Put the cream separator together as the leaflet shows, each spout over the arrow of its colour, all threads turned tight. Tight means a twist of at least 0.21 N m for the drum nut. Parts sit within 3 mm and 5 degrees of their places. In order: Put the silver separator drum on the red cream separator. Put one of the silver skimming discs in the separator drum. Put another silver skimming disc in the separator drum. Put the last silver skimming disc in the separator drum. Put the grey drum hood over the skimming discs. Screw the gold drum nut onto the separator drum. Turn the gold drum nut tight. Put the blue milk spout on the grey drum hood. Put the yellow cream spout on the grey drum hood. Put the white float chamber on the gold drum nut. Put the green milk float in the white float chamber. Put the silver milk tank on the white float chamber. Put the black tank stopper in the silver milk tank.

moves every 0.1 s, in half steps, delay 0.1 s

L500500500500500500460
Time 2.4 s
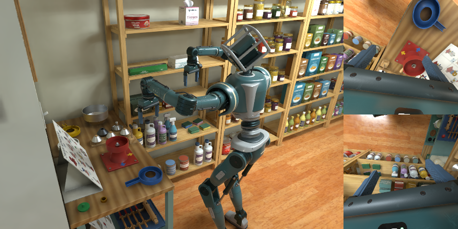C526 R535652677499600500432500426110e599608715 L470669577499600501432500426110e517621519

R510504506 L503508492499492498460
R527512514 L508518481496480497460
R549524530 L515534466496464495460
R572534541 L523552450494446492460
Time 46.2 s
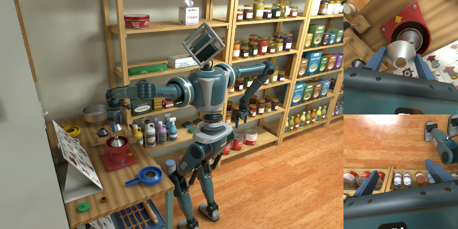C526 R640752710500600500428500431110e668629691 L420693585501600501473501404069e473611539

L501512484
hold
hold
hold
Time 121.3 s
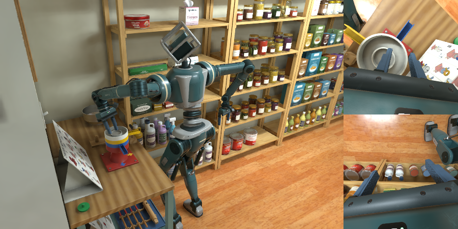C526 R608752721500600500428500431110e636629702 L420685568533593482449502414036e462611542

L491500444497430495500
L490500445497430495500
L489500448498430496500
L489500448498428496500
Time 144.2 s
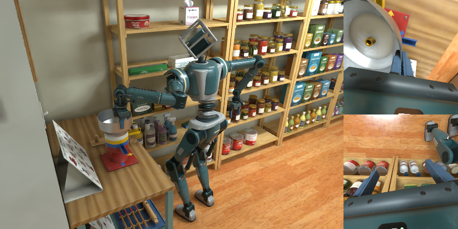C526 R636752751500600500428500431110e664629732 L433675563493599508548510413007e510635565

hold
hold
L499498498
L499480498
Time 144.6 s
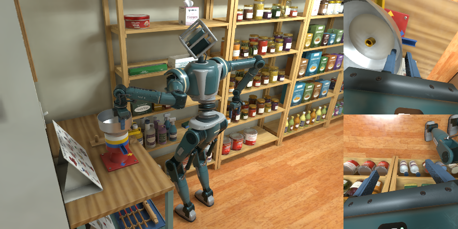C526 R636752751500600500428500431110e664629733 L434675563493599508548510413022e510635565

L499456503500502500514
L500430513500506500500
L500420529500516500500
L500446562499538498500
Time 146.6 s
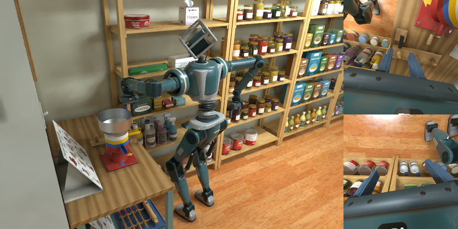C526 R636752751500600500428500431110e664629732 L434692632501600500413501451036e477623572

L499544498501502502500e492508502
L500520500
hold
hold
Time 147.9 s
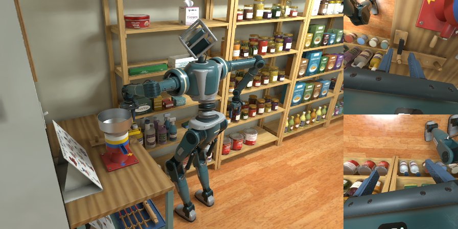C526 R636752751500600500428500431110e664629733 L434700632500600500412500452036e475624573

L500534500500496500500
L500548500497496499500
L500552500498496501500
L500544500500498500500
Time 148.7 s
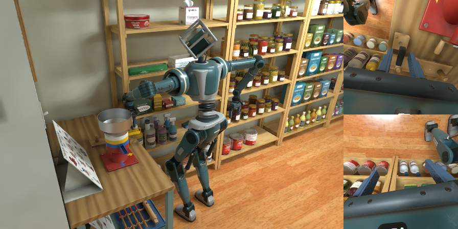C526 R636752751500600500428500431110e664629733 L434713632500600500414500450036e469625575

L502500499500500500464
hold
L500500500
hold
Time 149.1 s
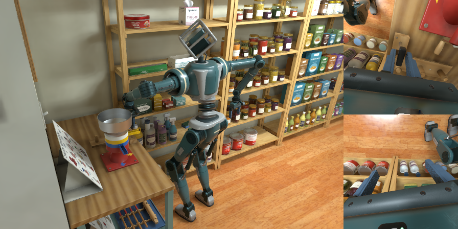C526 R636752751500600500428500431110e664629733 L434713632500600500414500450019e469625575

hold
hold
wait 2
L500480500
L500456500
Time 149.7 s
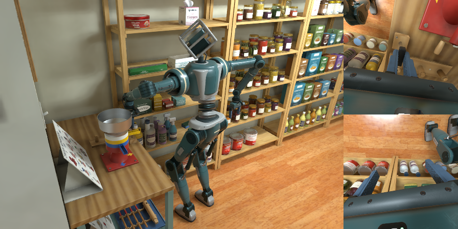C526 R636752751500600500428500431110e664629733 L434713632500600500414500450013e470625575

L498426501e531494485
L498402501e534498484
L498392496
L498390492
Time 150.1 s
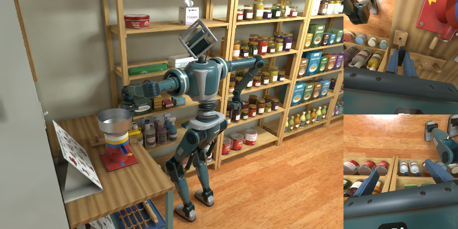C526 R636752751500600500428500431110e664629732 L434696632500600500414500450013e477623572

L497392488
L496390486
L495390485
L495392485502500499500
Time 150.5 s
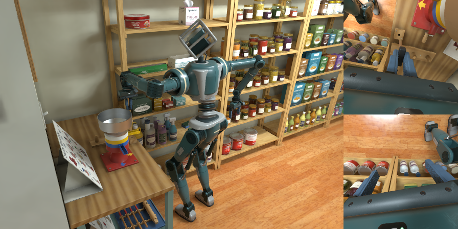C526 R636752751500600500428500431110e664629733 L434673629500600499413500450013e480622571

L496392482e512464506
L495392480e520430515
L494394474e533412522
L491398467e533424522
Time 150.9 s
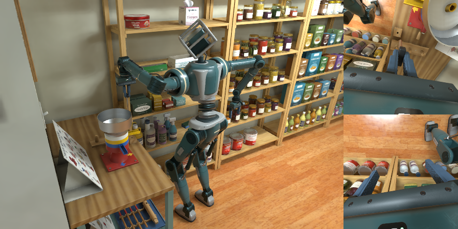C526 R636752751500600500428500430110e664629733 L433652625500600500413500450013e483615572

L488406451e523454516
L484422433
L480456415499502498500e521488501
L476490403e527488501
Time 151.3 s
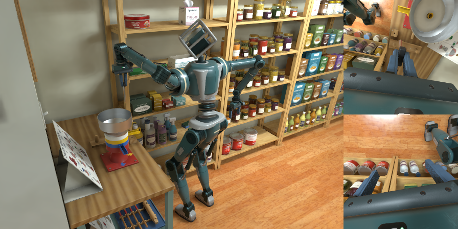C526 R636752751500600500428500431110e664629733 L430631613500600500413500451013e489603576

L478524402e524508491
L479550408e516528483
L482568424e513536481
L486572442498502501500e510532484
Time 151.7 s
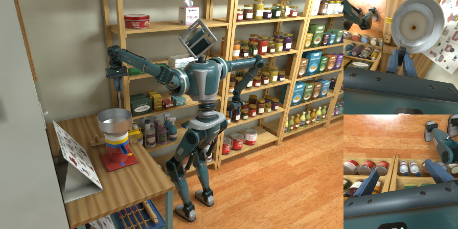C526 R636752751500600500428500430110e664629733 L426635595501600500413501451013e493606574

L491558462
L494538478
L498518492
L499506498
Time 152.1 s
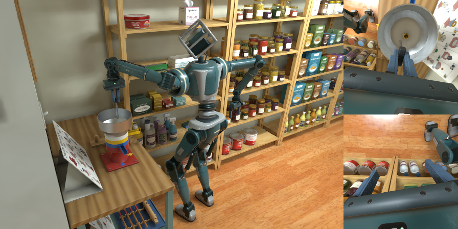C526 R636752751500600500428500430110e664629733 L424648586500600500412500452013e494611571

hold
hold
L493502490
L486508480
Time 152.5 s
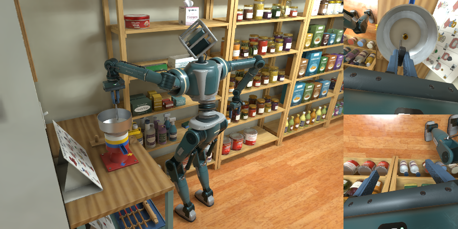C526 R636752751500600500428500431110e664629733 L424648586500600499412500452013e494611571

L485520478
L490532485
L496534491
L499530498
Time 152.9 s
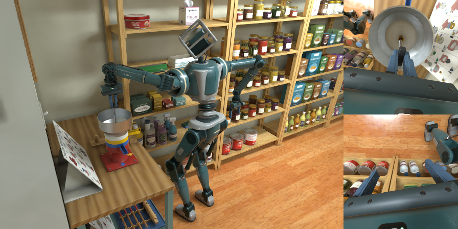C526 R636752751500600500428500431110e664629733 L421653582500600500412500452013e493613571

L500524500
L500518500
hold
hold
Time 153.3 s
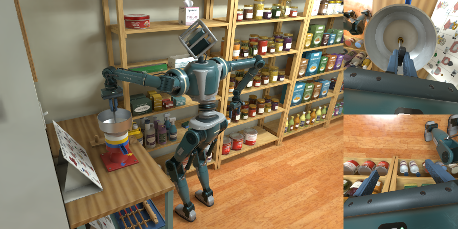C526 R636752751500600500428500431110e664629733 L421658582500600500412500452013e493614570

hold
L500506500
L500512500
L500514500
L500512500
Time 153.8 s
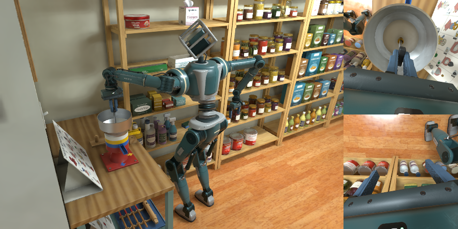C526 R636752751500600500428500431110e664629733 L421660582500600500412500452013e494615570

L500508500
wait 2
L500502500
L500500500
hold
L500498500500500500510
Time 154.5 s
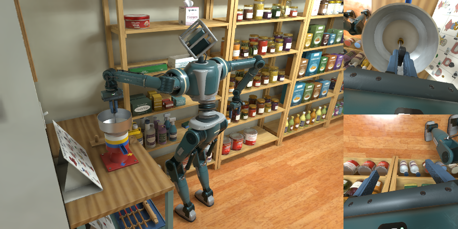C526 R636752751500600500428500431110e664629733 L421660582500600500412500452013e494615570

L500498500500500500506
hold
hold
hold
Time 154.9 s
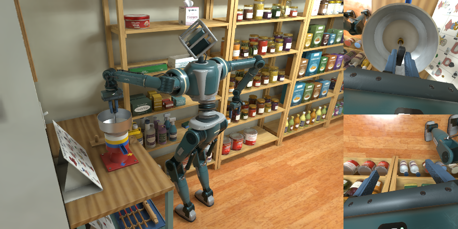C526 R636752751500600500428500430110e664629733 L421660582500600500412500452019e494615570

hold
hold
hold
hold
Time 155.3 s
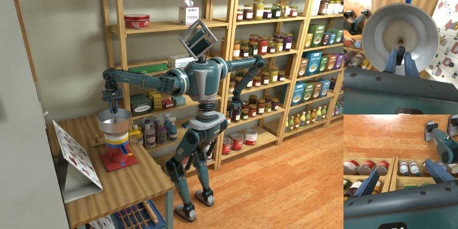C526 R636752751500600500428500431110e664629733 L421660582500600500412500452019e494615570

hold
L500500500500500500515
hold
hold
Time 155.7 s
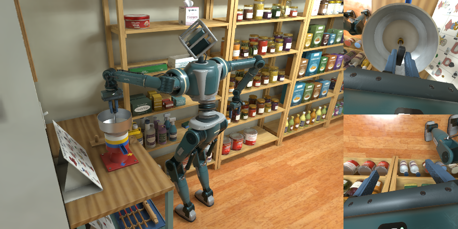C526 R636752751500600500428500431110e664629733 L421660582500600500412500452023e494615570

hold
hold
L500490500
L500474500500500500526
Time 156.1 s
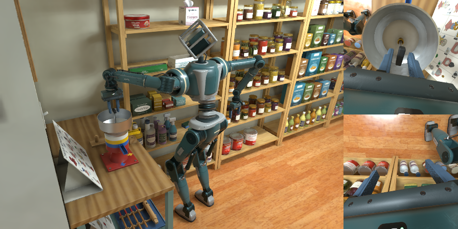C526 R636752751500600500428500431110e664629733 L421660582500600500412500452034e494615570

L504448505
L513424509
L533428524
L561454544
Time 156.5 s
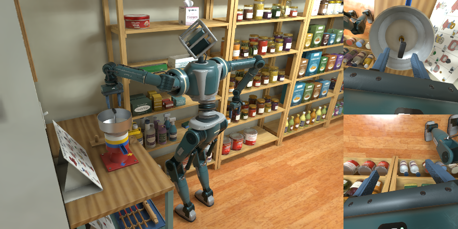C526 R636752751500600500428500431110e664629733 L422650583500600500412500452055e494612571

L574474554
L572480550
L556484540502500499500
L537490527
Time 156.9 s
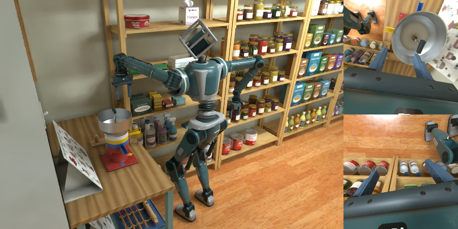C526 R636752751500600500428500431110e664629732 L436642592500600499412499452060e503610571

L518496516
L507500506
hold
hold
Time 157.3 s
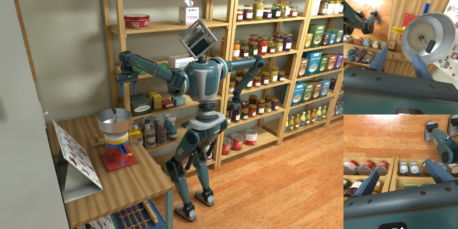C526 R636752751500600500428500431110e664629732 L441641596500600500412500452060e507610571

L500500500
hold
hold
hold
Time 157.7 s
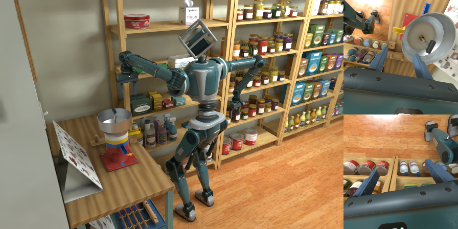C526 R636752751500600500428500431110e664629733 L441641596500600500412500452060e507610571

hold
hold
hold
hold
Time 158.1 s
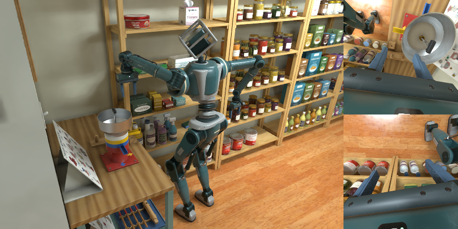C526 R636752751500600500428500431110e664629733 L441641596500600500412500452060e507610571

done
